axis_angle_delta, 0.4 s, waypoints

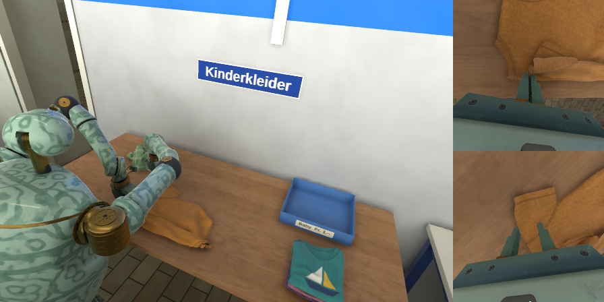R 588 -11 869, -4 -11 -99, -36 -93 12, 36. L 377 -24 877, 11 -14 -98, -9 -99 13, 3. Base. Camera -220 -704 1665, 79 34 -51, 43 -90 6

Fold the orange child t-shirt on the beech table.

right position: 0.3 1.3 -3.3; rotation: -0.55 -0.82 -0.14 0.4
left position: 0.0 0.0 0.1; gripper: 0.0
base: 0.0 0.0 0.0
